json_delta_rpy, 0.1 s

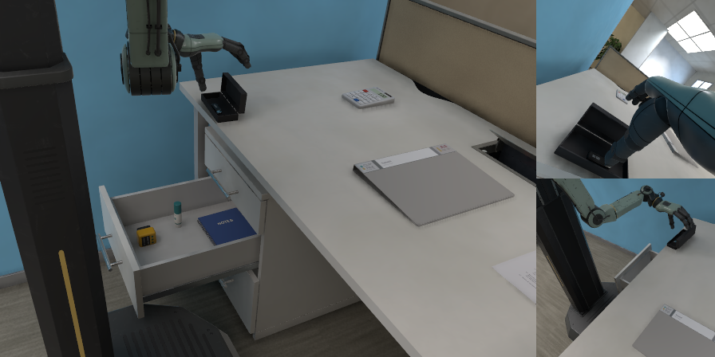R 402 431 864, 50 -3 -87, 86 -6 50, 115, tips 19 -13 147, 27 125 149, 5 126 149, -17 126 146. Camera -138 -796 1394, 42 72 -55, 88 -46 7

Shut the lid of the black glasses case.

{"arm": {"position": {"x": 0.0, "y": 1.1, "z": -5.2}, "rotation": {"roll": 0.1, "pitch": 0.0, "yaw": -0.3}}}
